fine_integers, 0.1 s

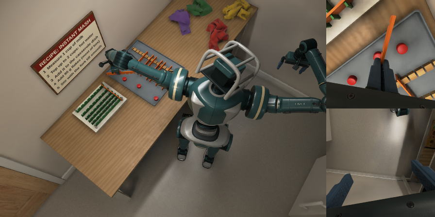R 313 -365 1161, 0 0 -100, 0 100 0, 110. L 183 669 911, 1 0 -100, 94 33 1, 3. Base. Camera -610 72 2379, 38 14 -91, 27 -96 -3
31309,-36456,116061,0,-31414,-10,11000,18281,66885,91058,18125,25544,63,268,0,0,0

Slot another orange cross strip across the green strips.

31320,-36445,116084,0,-31416,-1,11000,14861,68030,91096,20228,24032,0,0,-9,1,1
